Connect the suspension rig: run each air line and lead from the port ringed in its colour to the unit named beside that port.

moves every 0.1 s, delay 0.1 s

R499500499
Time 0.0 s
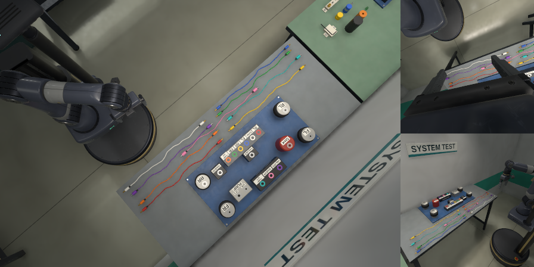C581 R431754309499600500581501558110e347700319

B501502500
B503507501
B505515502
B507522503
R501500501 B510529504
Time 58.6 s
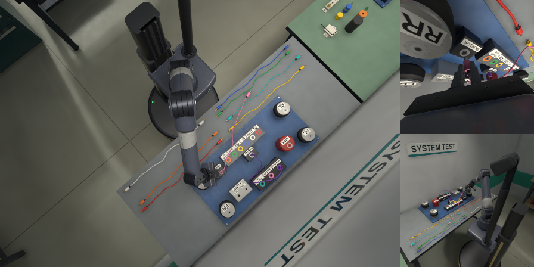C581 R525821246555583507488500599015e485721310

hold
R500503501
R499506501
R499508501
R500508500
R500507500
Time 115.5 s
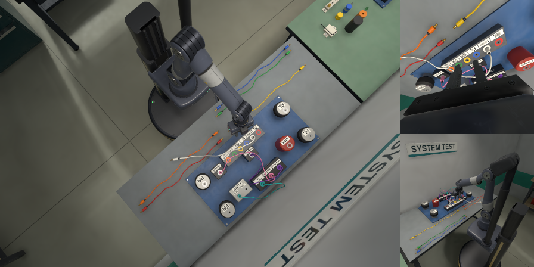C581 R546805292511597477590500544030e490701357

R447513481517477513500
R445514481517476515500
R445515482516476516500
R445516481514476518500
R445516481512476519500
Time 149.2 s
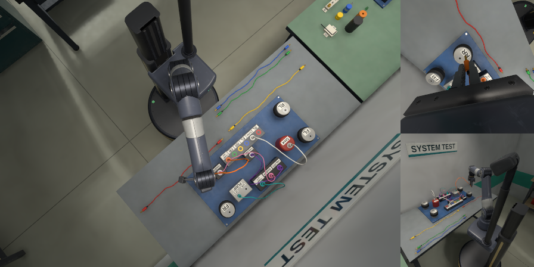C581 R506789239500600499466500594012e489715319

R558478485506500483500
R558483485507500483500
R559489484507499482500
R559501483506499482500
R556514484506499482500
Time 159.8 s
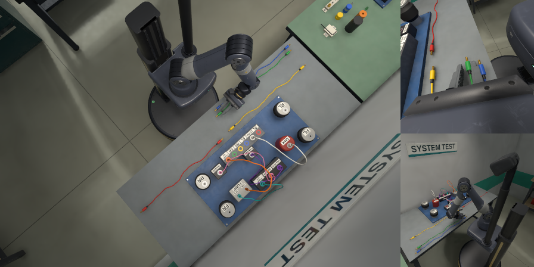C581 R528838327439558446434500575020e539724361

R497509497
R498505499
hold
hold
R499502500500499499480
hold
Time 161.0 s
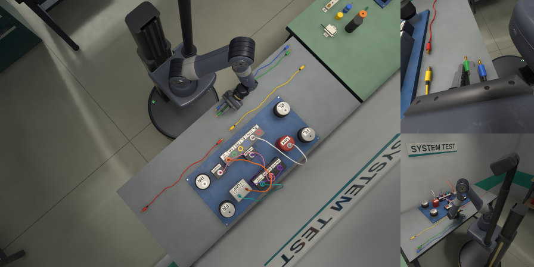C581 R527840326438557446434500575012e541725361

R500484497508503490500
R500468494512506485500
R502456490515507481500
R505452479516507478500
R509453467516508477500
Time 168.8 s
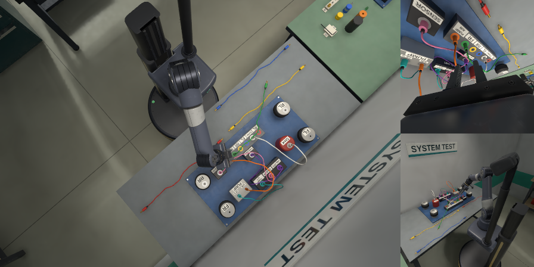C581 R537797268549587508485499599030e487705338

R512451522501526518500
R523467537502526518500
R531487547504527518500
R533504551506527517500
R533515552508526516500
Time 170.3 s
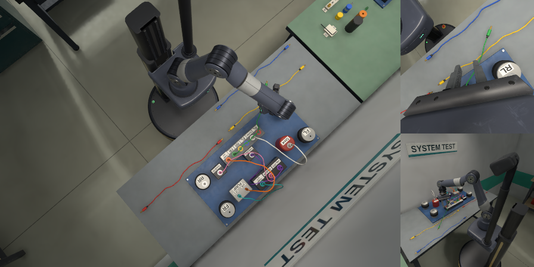C581 R581807338488588546597500526030e524716345

R527537543519528501500
R524539539520527499500
R520539533520527496500
R513534523518527495500
R507526512515524495500
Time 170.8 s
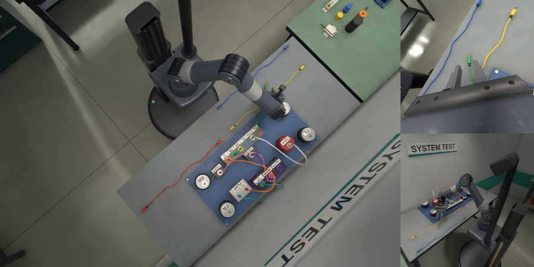C581 R594827359517567572597500477030e534725341

R503515504509516496500
R501507500504508497500
hold
hold
hold
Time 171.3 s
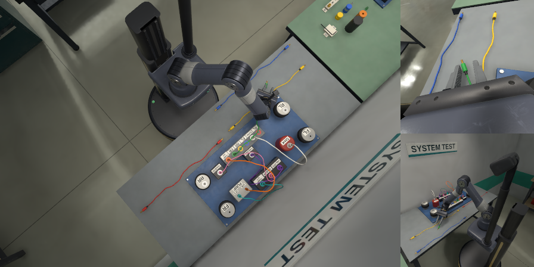C581 R595833362534557575591500459030e536728338

hold
hold
R498499499
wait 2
R499499500501500500495
R498501502
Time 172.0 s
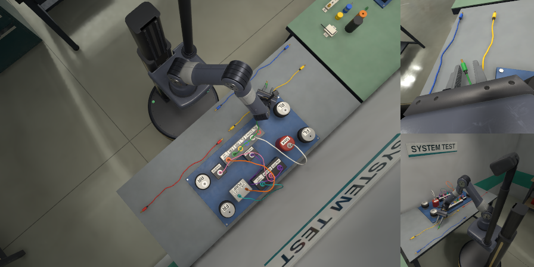C581 R595833361534557575591500459030e536727338

R497504505500499500500
R496508509500497500500
R495511510500497500500
R495514508500497500500
R496513506500497500500
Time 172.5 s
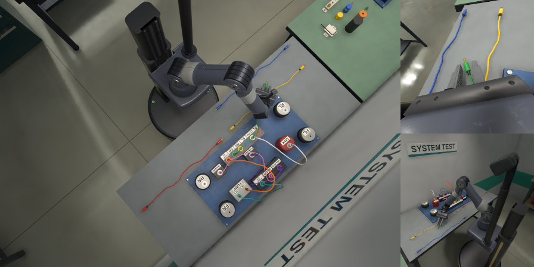C581 R594838365531557576592500462025e538730339

R498510503
R499504501
R499501500
R499500500499500500475
hold
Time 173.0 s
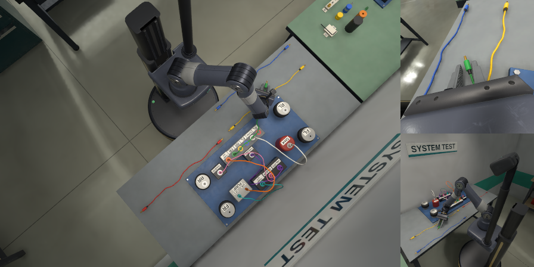C581 R593841366529557577593500464019e541732338

R500500499500500500500
hold
hold
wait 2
R499492500497498501500
R499482500495495501500
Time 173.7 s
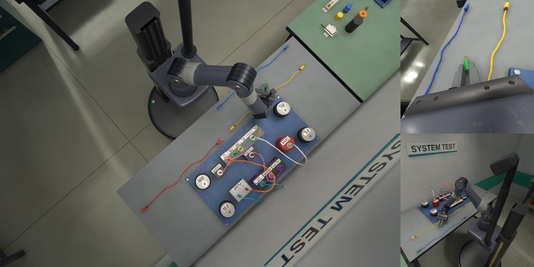C581 R593841366529557577593501464012e541733338

R499467500493492502500
R498454498491490503500
R496444494489489503500
R494441488489489502500
R491441479489489502500
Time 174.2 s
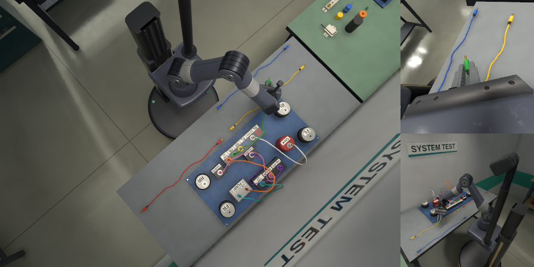C581 R593822365516569571598500478012e531720346

R488446472489489502500
R486451464489489501500
R484458458489489500500
R483464453489489500500
R481469449489489500500
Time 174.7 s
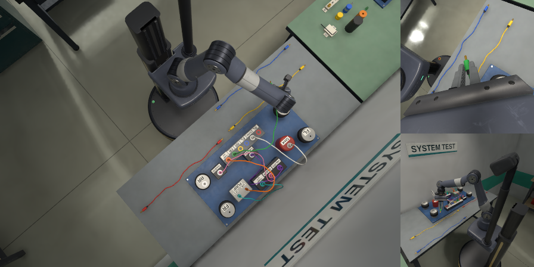C581 R587794348501582557600500499012e517711349

R481475447489489499500
R480479445488489499500
R479484444489489498500
R479486442489489498500
R479490442489489497500
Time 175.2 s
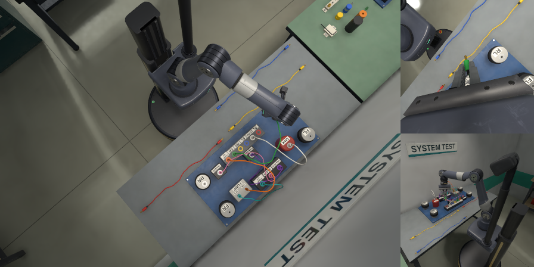C581 R577781319493592537598500519012e513710345

R479492442489489497500
R479494441489489496500
R480496442489489496500
R479496440489489496500
R479495441489489495500
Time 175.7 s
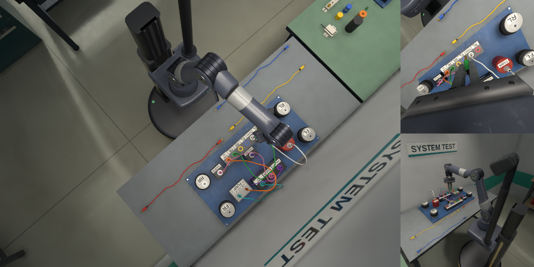C581 R566776288493598517592500538012e510711337

R479495442489489494500
R479496443490489494500
R479498441490489494500
R479499440490489494500
R479500441490489493500
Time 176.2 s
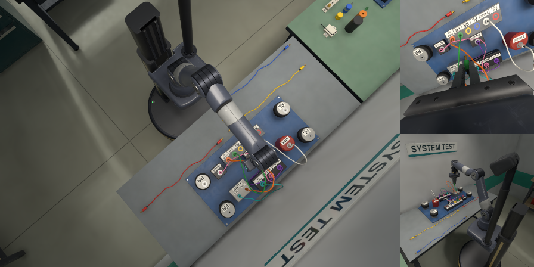C581 R555774256502600498583499556012e506715327

R479502443491489492500
R479506442491489492500
R480509442491490492500
R480514443491489492500
R481520447492489491500
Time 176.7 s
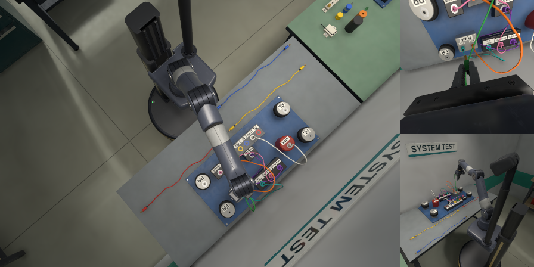C581 R543777221519597483568499573012e500726308

R483530451492490491500
R485538457493490491500
R489545470493489490500
R493549482493489490500
R497541493494490490500
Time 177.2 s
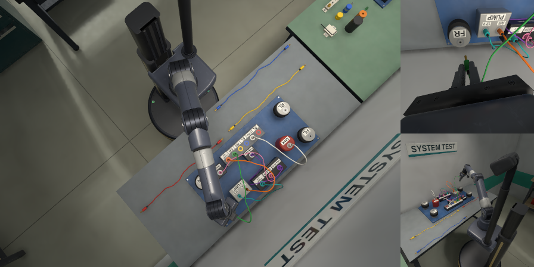C581 R535797198539589477551500586012e493739295

R499531499495491491500
R500517501497494494500
R500508502499497497500
hold
R500501502
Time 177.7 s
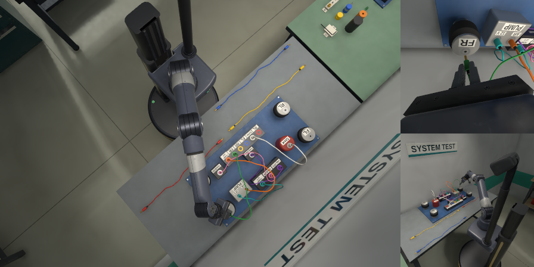C581 R534809197552582477541499591012e491742293

R500501501
hold
hold
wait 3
R500498502
hold
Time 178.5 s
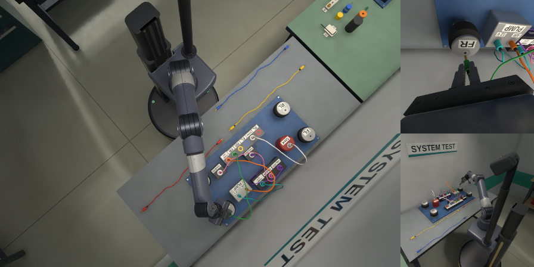C581 R534810198552583477541499591012e491742292

R500499502
hold
hold
R501501500
R503504500
R502506500
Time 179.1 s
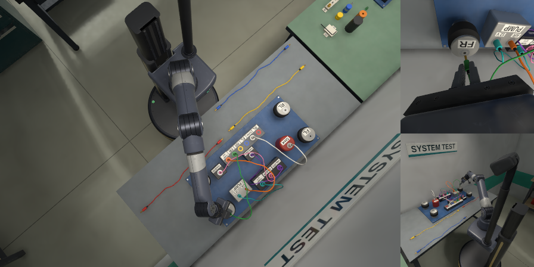C581 R535810198552583477541499591012e491742292

R501506501
R499507501
R499507501
R500507501
R500507501
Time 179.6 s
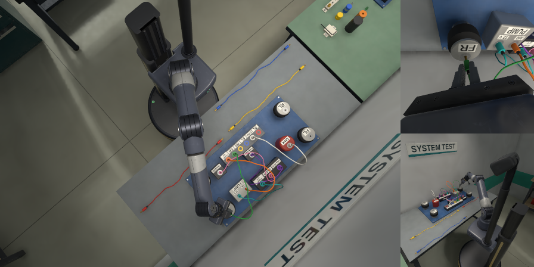C581 R535814197552582477541500591012e491743292

R500507501
hold
hold
hold
R500508501500500501500
R500513501
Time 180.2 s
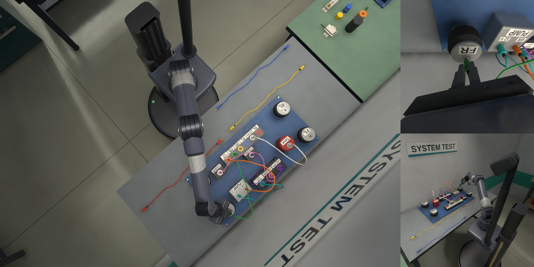C581 R535815197552582477541500591012e491744291

R500517501501500502500
R501521501
R501523500502500503500
R500521501
hold
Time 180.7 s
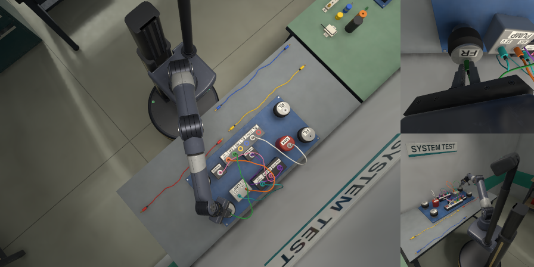C581 R535817197552582476541501591012e492744291

hold
R500515501
R500508501502500502500
R500502501502500501500
R500497501501500500500
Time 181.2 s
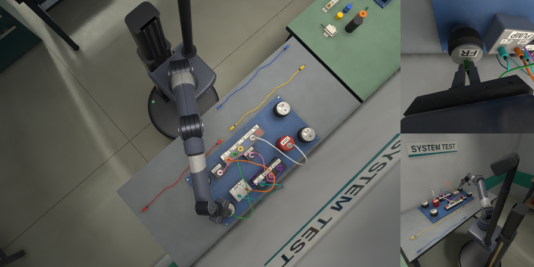C581 R535817197552582476541501591012e492744291

R500496501
hold
hold
R499499501
hold
hold
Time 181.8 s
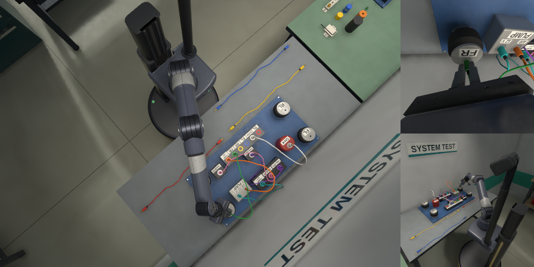C581 R535817197552582477541500591012e492744291

hold
hold
hold
R500499501
hold
R500499501500500500514
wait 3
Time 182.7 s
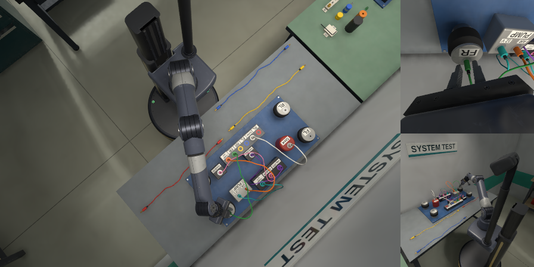C581 R535817197552582477541500591026e491744291

R498498502500500500504
R495490503
R491480505
R486467507
R484457508
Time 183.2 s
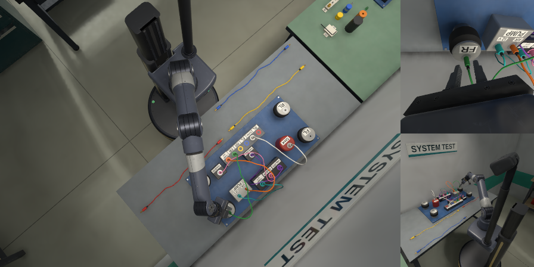C581 R533811199552582477541500591030e490742293

R486449508501498503500
R491444508502495506500
R495441511504492510500
R498447519505490512500
R501463535504490514500
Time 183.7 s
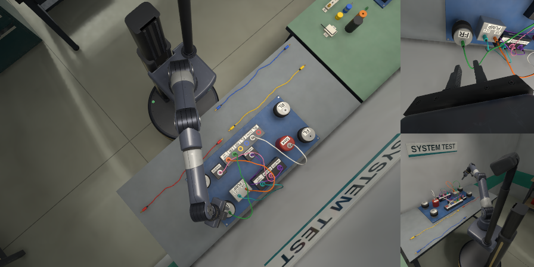C581 R527782203544588484533500594030e489736296

R502480551504490514500
R503490560504490514500
R501499561503490514500
R502505562502489515500
R502508562502489515500
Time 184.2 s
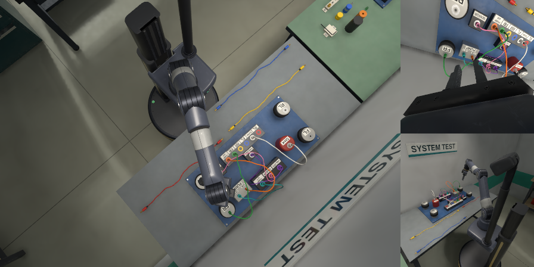C581 R529776235519598497513501599030e493717318

R502510559502490514500
R501511559501490514500
R501512559500490514500
R502513558500490515500
R502514559500490515500
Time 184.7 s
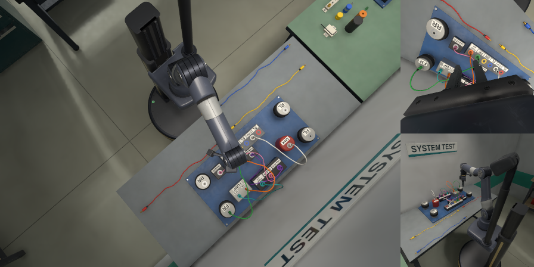C581 R530782267492600499493501600030e494706340

R502515557499490514500
R501517559498489514500
R501518558498490514500
R501519558497490514500
R502521557497490514500
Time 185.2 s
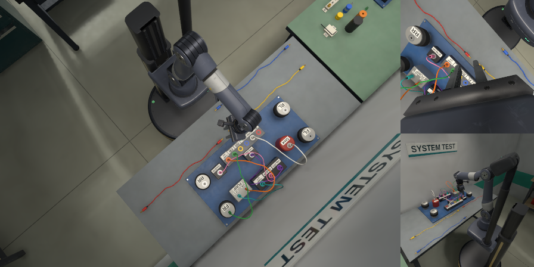C581 R531790295469595492476501597030e493702353

R502523555496490513500
R501526554496490513500
R500529553495490513500
R500533550495490513500
R500539547495490513500
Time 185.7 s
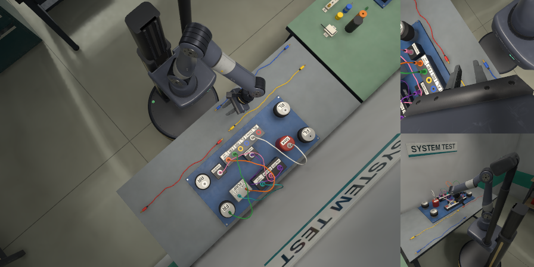C581 R531804324450583475457502590030e497702360

R500544540494491513500
R499549529493491512500
R498549518493490511500
R498541508493491511500
R498529502494492509500
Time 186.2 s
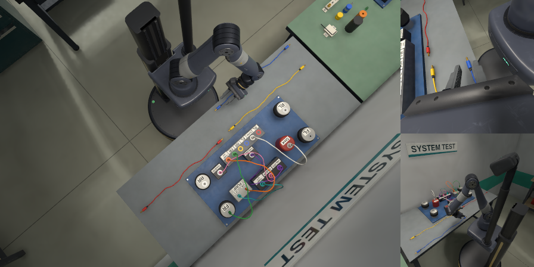C581 R531829340438563452439501579030e530716369

R498517499496495505500
R499506499498498502500
R499501499
hold
hold
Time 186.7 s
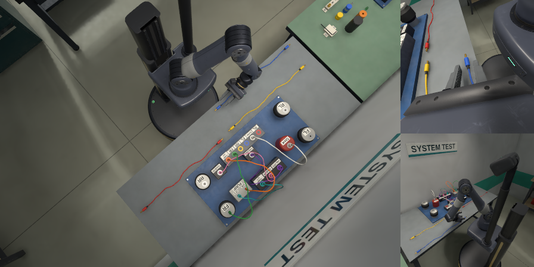C581 R531834340438557446435501576030e537722371

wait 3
R499500498
hold
hold
R498500499500500500493
R497502497
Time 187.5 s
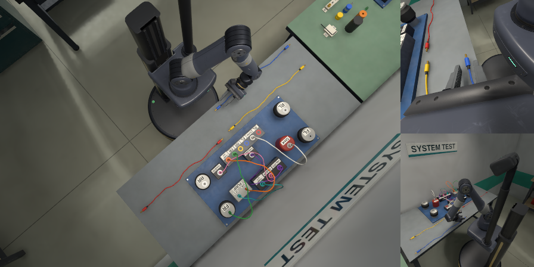C581 R531834340438557447435501576027e537722370

R495503495500499500500
R492506492
R490509490501499500500
R491512490
R493513493
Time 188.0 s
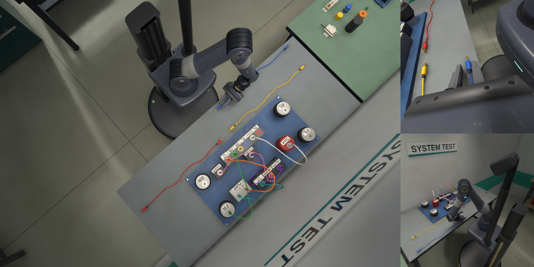C581 R527838336438557446434500575023e538723369

R497510496500499499500
R498505498
R499503499500500499477
hold
R499503499
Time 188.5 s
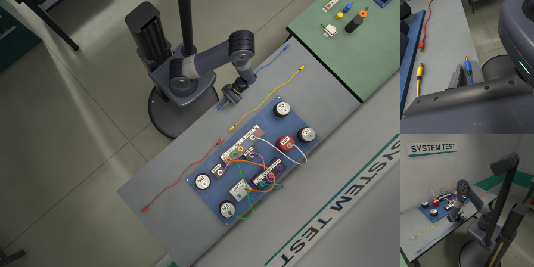C581 R526840335438557446434500575018e541725367

R501503497500499499500
hold
hold
R501496497504502494500
R503488495508506489500
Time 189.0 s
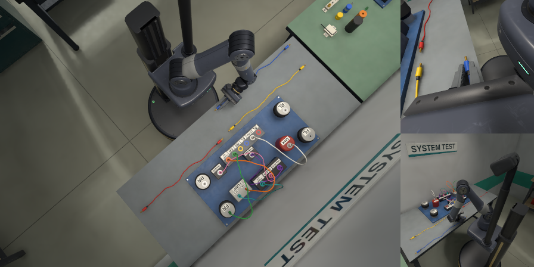C581 R526840335438558446434499575012e541725367

R506478487512511485500
R514472479514514480500
R520471470514516477500
R524473464513515476500
R527477461512515475500
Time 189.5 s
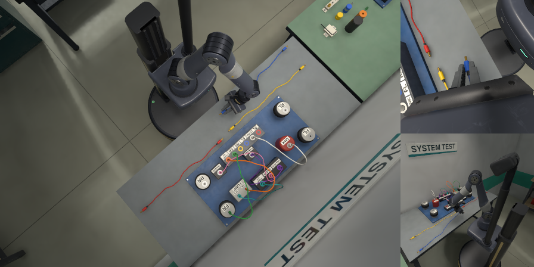C581 R533828324455586477454500589012e517709356

R527479460510515474500
R528480459508515474500
R528481459507515473500
R529484459506515472500
R529486459504516472500
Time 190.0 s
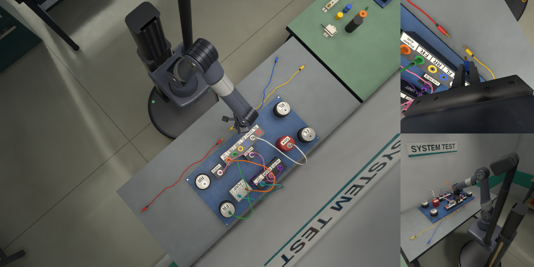C581 R549818303499600500481500598012e502705348

R527491461502515473500
R526497463501515472500
R519507475500515473500
R510514487498513476500
R502512495498509484500
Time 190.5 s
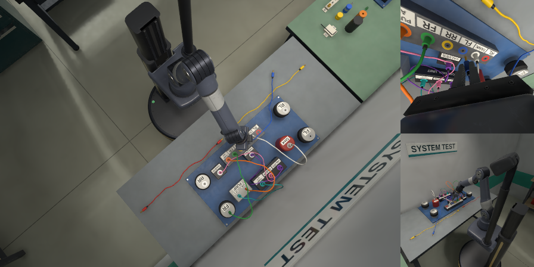C581 R562816285547588496509499600012e499707339

R499507499499505492500
R500503501
R500503502
R500502502500500500500
hold
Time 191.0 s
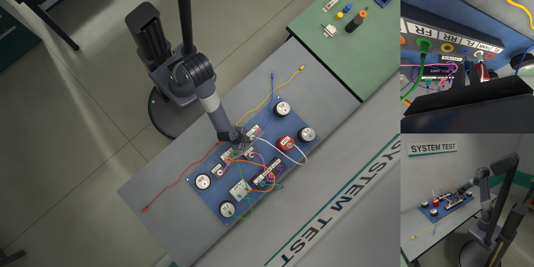C581 R562820284556582491516500599012e499708336

R499500501
hold
hold
R498502500
R497505501
R497507501
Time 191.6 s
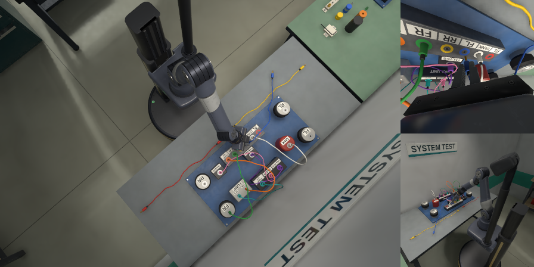C581 R561821284556582491516500599012e499708336

R498506500
R499506500
R500506501
R500505501
R499505500
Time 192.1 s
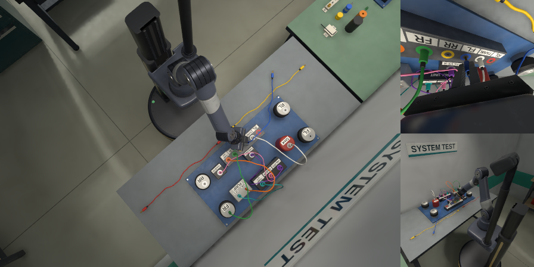C581 R561824284556582491516500599012e500709334

hold
hold
hold
R500509500
R500514500500500502500
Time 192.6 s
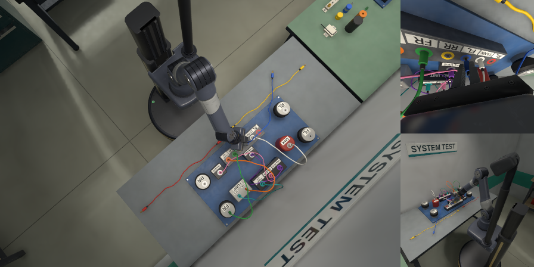C581 R561824284557582491516500599012e500710333

R500516500
R500517500501500503500
R500518500
R500517500
R500515500
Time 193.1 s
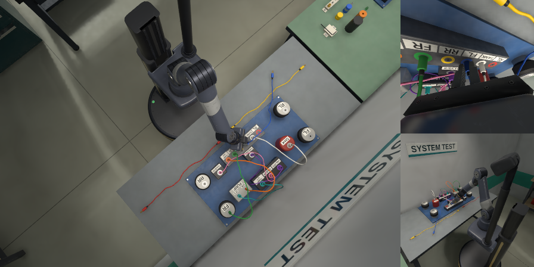C581 R561827284556582491515500599012e502711331

R500514500
R500510500
R500506501500501502500
R499501501500501501500
R499498500500500500500
